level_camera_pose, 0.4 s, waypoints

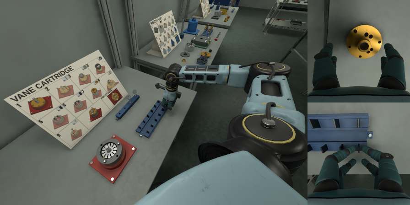R 88 538 439, 0 100 0, 51 0 86, 13, tips 19 -15 131, 19 14 131, -19 14 131, -19 -14 131. L -581 523 -182, 0 100 0, 18 0 98, 112, tips 18 66 131, 19 -66 132, -19 -66 132, -19 66 131. Base. Camera 571, 0 76 65, 100 0 0
R522635360500600500551500586013t500500500i500500500m500500500r500500500 L355631204500600500518500598112t500500500i500500500m500500500r500500500 B500500500

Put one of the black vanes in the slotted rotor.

R522635360500600500551500586005t500504500i500496500m500496500r500505500 Li500499500
